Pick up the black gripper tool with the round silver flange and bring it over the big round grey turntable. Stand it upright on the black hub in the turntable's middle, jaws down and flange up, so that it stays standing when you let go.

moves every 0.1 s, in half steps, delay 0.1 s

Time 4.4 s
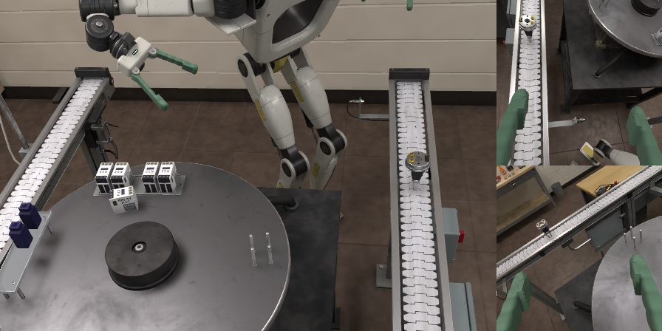C543 R431722556578550462446521418124e363705661 L576723641465573441409489540124e666686715

hold
R510506494503500499500
R525514481505498498500
R543524470508496497500
R559532459509494495500
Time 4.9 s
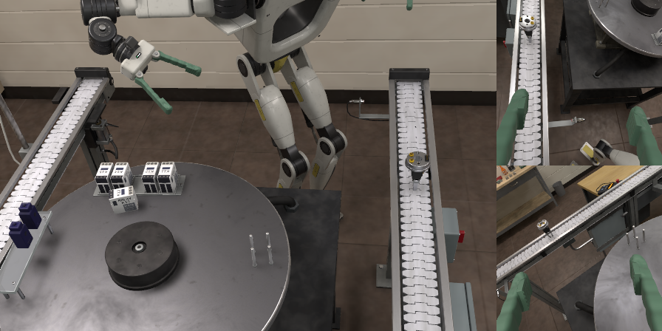C543 R434724554579550464447523418124e363705658 L576722642465573441409489540124e666686715

R574536456512494494500
R586538454513494495500e511514412
R593540458514494498500e519512405
R599538460513494500500e523510405
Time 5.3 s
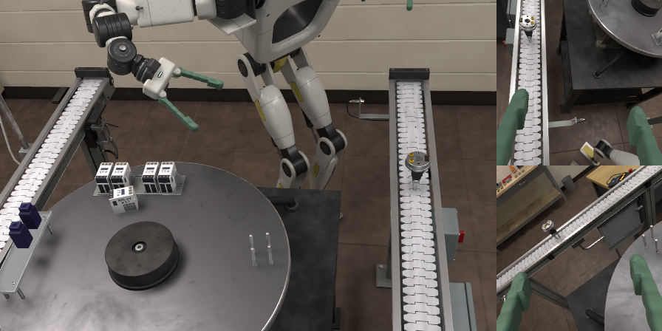C543 R451732544582550473453533418124e365707642 L576722641465573441409490540124e666686715

R600536466513494502500
R602534471512494503500
R604534476512494503500
R604532481509494504500
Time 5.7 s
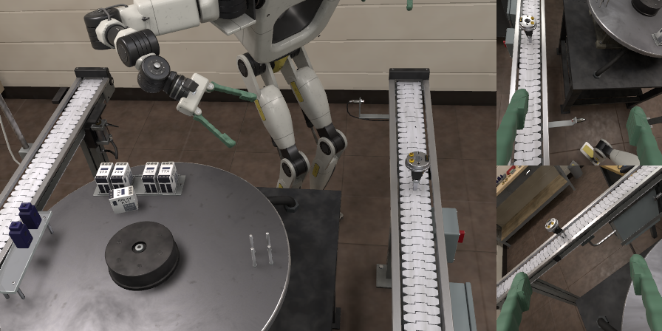C543 R473740537583554482457540419124e371708621 L576723641465573441409489540124e666686715

R604532485508494506500
R605530488507494508500
R607530493506494510500
R607530498506496512500
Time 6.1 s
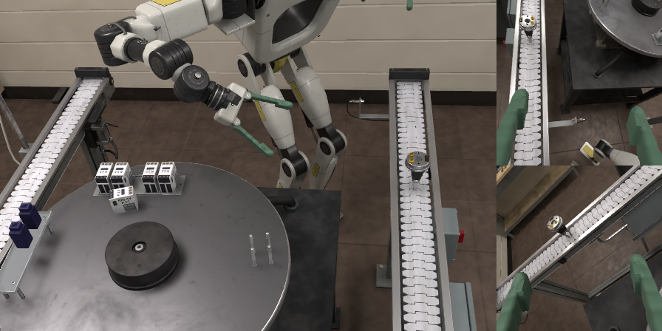C543 R496747534581559491459544420124e382710601 L576723641466573441409489540124e666686715

R608530501505496513500
R607530504502496514500e583504424
R607530509499496515500e588500431
R605528512497496516500
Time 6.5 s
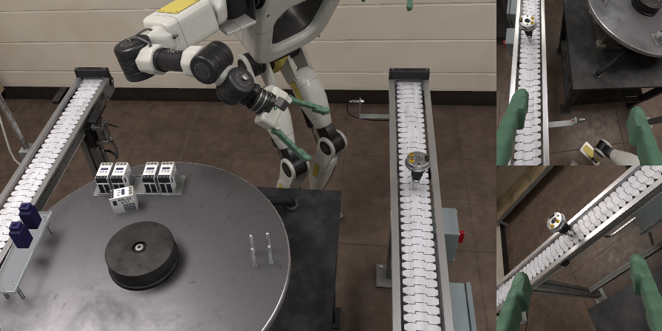C543 R519754534575567495457542420124e399712584 L576723641465573441409489540124e666686714

R605532517496496518500
R603534516495498520500
R605532517491498520500
R604534519485498522500
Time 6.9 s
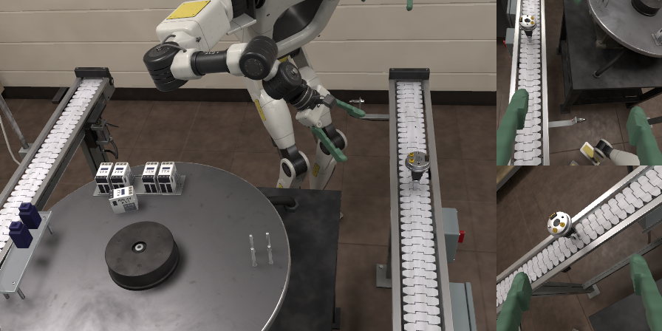C543 R545762538564577495454532417124e428712568 L576723641465573441409489540124e666686715

R601534519483500523500e624482468
R602534518479500521500e633478477
R596534512475500519500
R585532507474500517500
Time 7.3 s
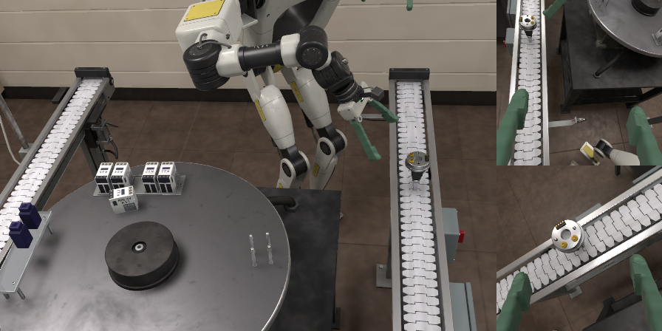C543 R566769542551584483452512413124e455709563 L576722641465573441409489540124e666685715

R564532501479502512500
R541528497486502507500
R521520497
hold
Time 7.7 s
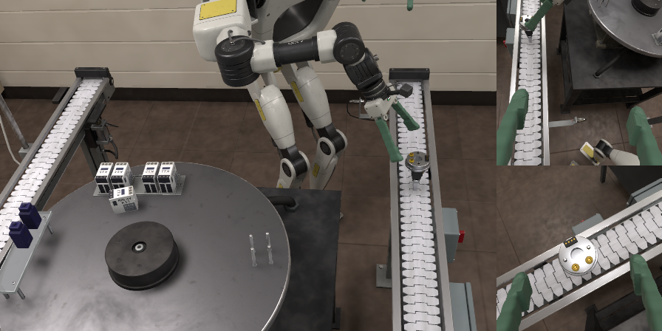C543 R577775542545585474451500413124e468709563 L576723641465573441409489540124e666686715

hold
hold
R502502501500500500494
R509516495
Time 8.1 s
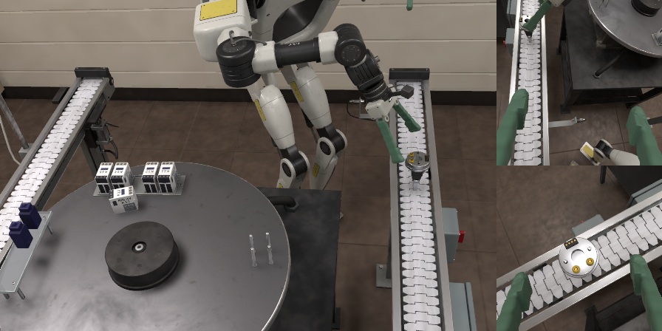C543 R577775542546585474451500413124e469710563 L576723641465573441409489540124e666686715

R518534491500498500472
R529552485
R533560482500500500476
R529552485
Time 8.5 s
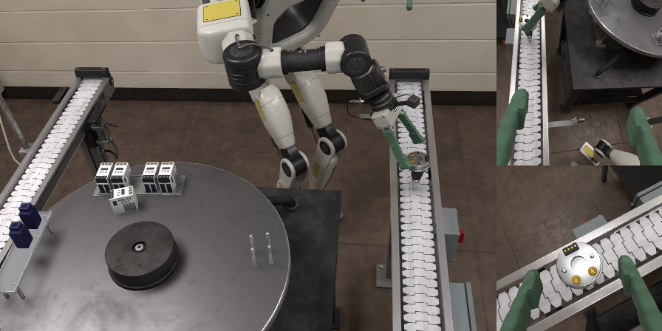C543 R581783539546585475451500413091e473713563 L576723641465573441409489540124e666686715

R520536490498500499497
R512520494
R504512495
hold
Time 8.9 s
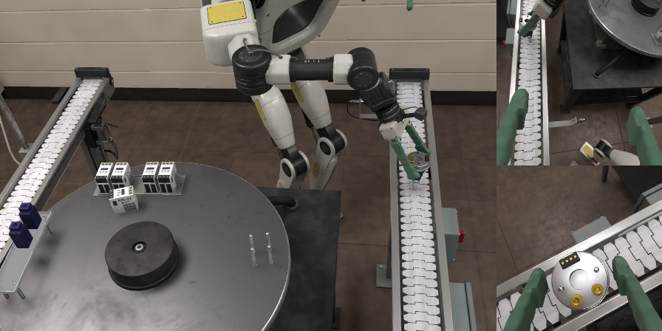C543 R585790537546585474451500413084e477718564 L576723641465573441409489540124e666686715

hold
R502500501500500500460
R500500500500500500460
R500500500500500500460
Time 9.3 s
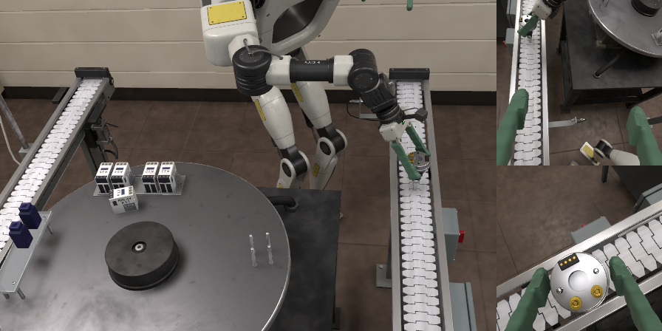C543 R586791537546585474451500413065e478718564 L576723641465573441409489540124e666686715

R500500500500500500460
R500500500500500500490
R500500500500500500490
R500500500500500500490
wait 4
R498484499
R496464498
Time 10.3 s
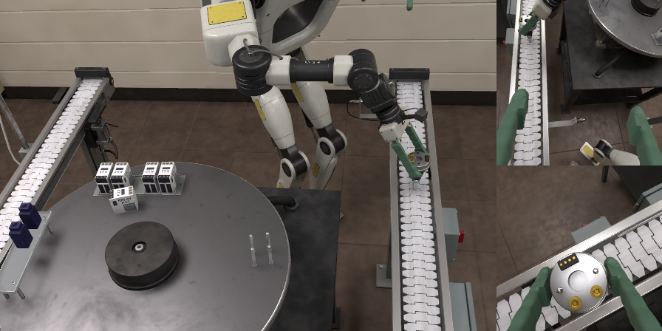C543 R586791537546585474451500413064e478718564 L576723641465573441409489540124e666686715

R488438492500502500500
R472424484500506500500
R449418471500510500500e461452495
R429426462500512500500e445456494
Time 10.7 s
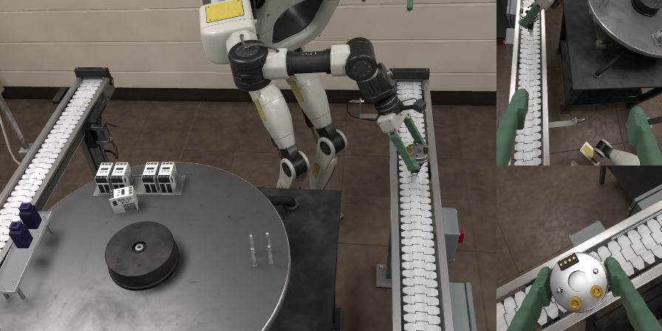C543 R583780535545585473450500414064e475712564 L576723641465573441409489540124e666686715

R415440455500514500500e434468495
R407454454500516500500e428478497
R402462455500516500500e425484500
R398470458502516501500e423490503
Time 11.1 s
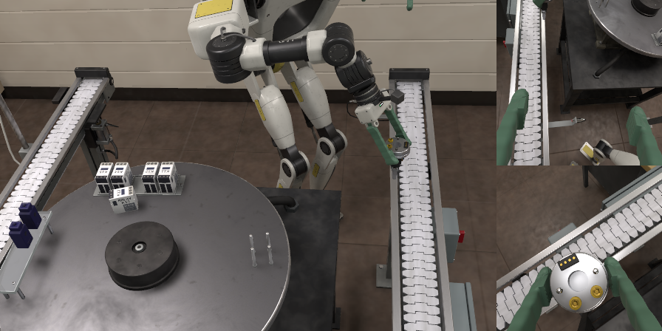C543 R563766525542585468440500420064e457705563 L576723641465573441409489540124e666686715

R398474458500514500500e419482508
R395482459500514500500e421476511
R392484462500516500500e422486514
R393482465500516500500e423496517
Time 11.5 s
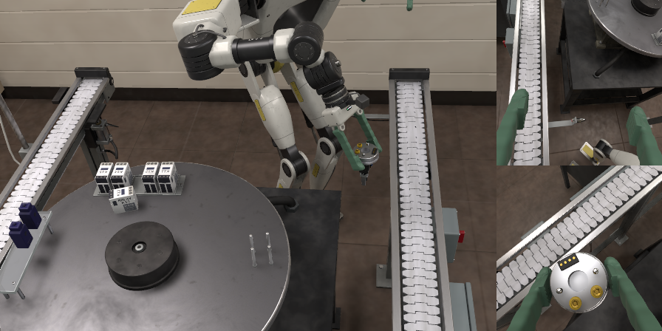C543 R543762517539585464432500426064e444702564 L576723641465573441409489540124e666686715

R391490468502514501500e430500517
R392490466500514500500e427498523
R391492468500516500500
R389492472500516500500
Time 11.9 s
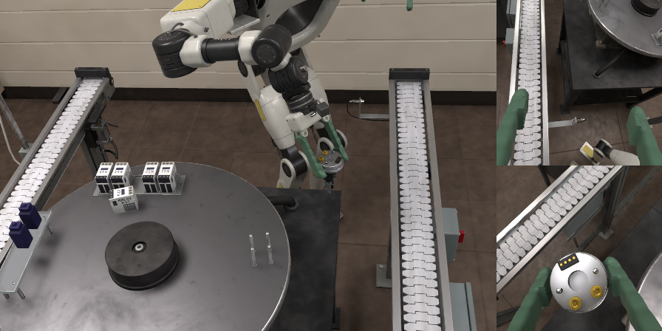C543 R520760509535585460425500434064e427702569 L576723641465573441409489540124e666686715

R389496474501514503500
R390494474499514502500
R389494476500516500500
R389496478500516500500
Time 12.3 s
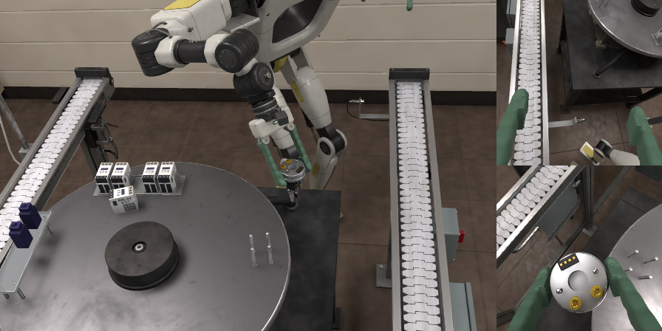C543 R493759503529585456417500444064e410704577 L576723641465573441409489540124e667686715

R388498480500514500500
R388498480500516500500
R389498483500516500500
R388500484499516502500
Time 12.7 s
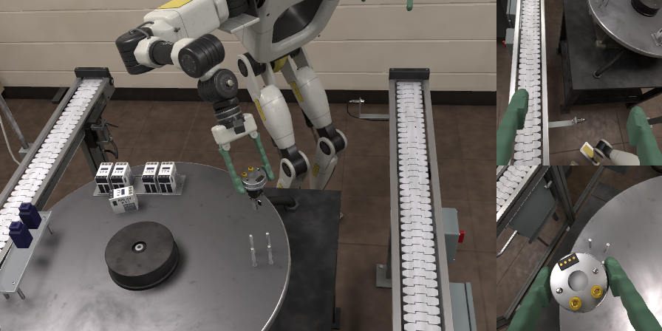C543 R472759499525585454412501453064e401706582 L576723641465573441409489540124e667686715

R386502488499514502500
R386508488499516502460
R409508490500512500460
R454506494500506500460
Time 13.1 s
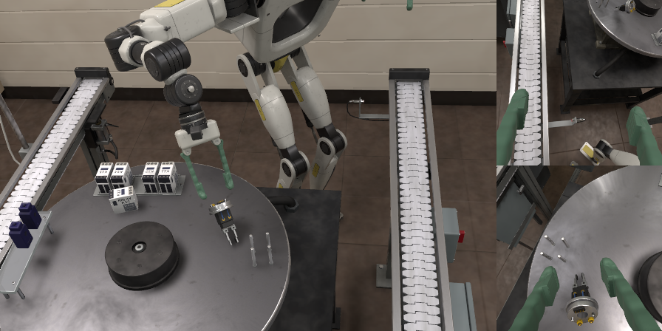C543 R447759496520585451407500463054e392708590 L576723641465573441409489540124e667686715

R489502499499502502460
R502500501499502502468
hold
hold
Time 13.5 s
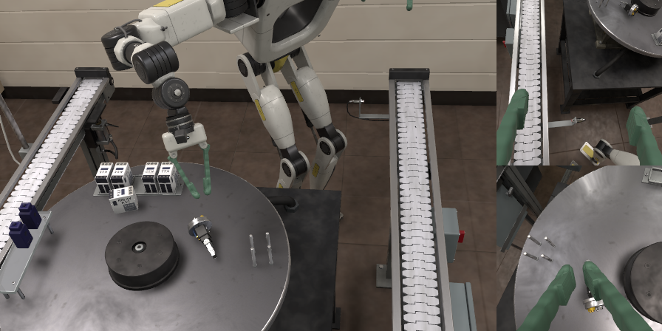C543 R441760495518585450406500466004e390708592 L576723641465573441409489540124e666686715

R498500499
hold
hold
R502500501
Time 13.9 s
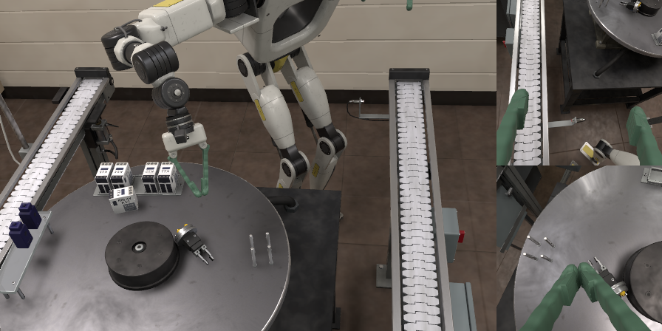C543 R441760495518585450406500466000e390708592 L576723641465573441409489540124e666686715

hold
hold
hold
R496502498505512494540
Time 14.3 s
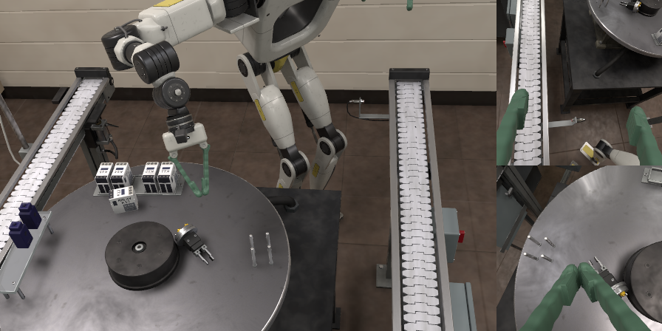C543 R441760495518585450406500466000e390708592 L576723641465573441409489540124e666686715

R495506497509524486540
R493510497513536482540
R488512497517546479540
R486514496518554475540
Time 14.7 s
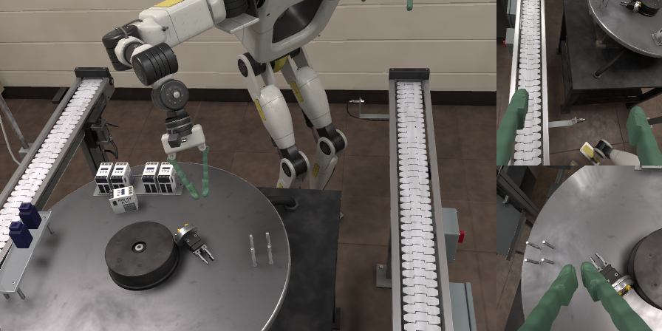C543 R440761495518586453402510482012e391708591 L576723641465573441409489540124e666686715

R487518494521558475540
R486520496522562473540
R487520494521564475536
R487522494520564476500
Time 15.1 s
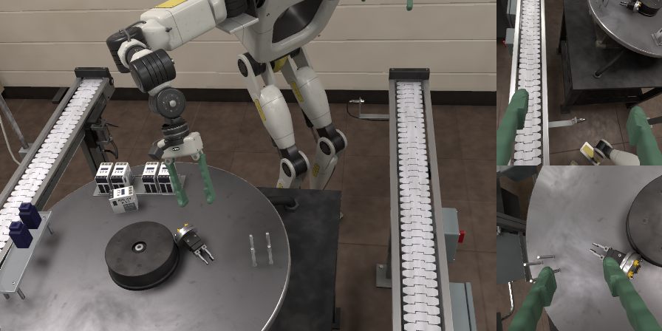C543 R437765494516590459408528526068e394708588 L576723641465573441409489540124e666686715

R486524496519564478500
R488522497519564478500e519494483
R488522497521566479500e521486483
R489524495520566481500e524484483
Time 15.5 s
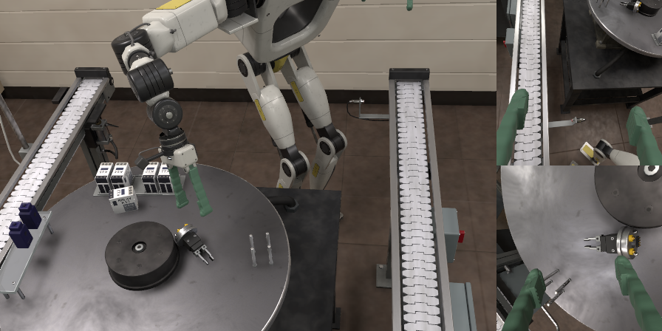C543 R434769493514593466437535570090e399708584 L576723641465573441409489540124e666685715

R488524497518566484500e525490481
R491522496517566484500e523492484
R490524498518568484500e528494482
R492524498518568486500e529492481
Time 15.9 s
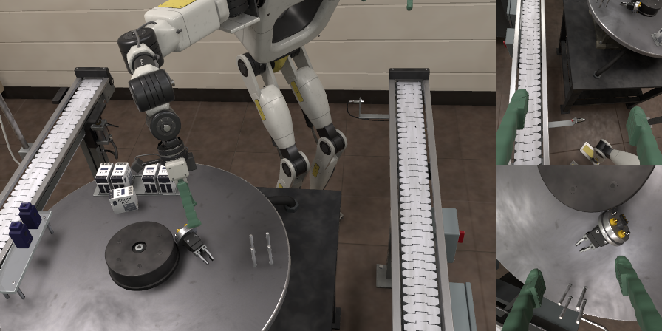C543 R432774492512596473484529594090e404705580 L576722641465573441409489540124e666685715

R494524499517568488500e529492481
R496522498517568488500e535494483
R496522500516568490500e534494479
R495522502514562493500e532496480
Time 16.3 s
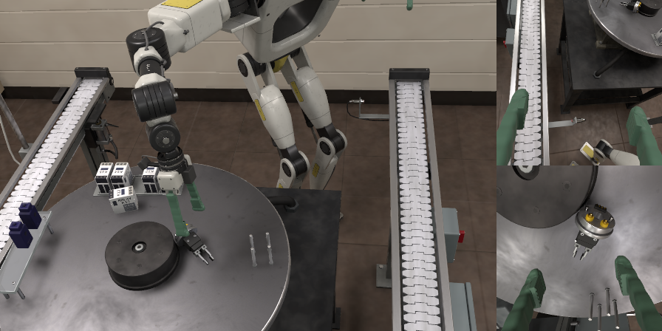C543 R431780491510598480535515592090e411704576 L576722641465573441409489540124e666685715

R496516500512552494500e529496485
R497512501509540495500e524498487
R500508500506528496500e519496489
R502504501503514499500e508498497
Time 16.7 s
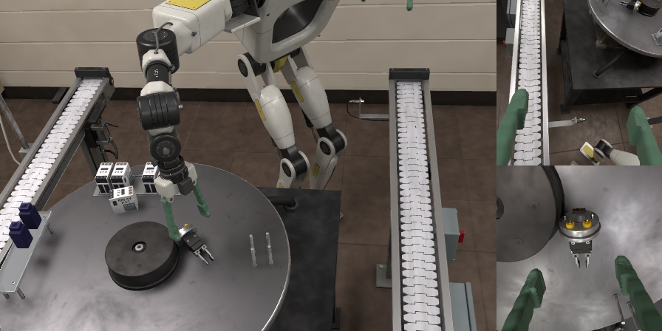C543 R430783491508599486569505572090e417703573 L576723641465573441409489540124e666686715

hold
R500500500500500500500
hold
hold
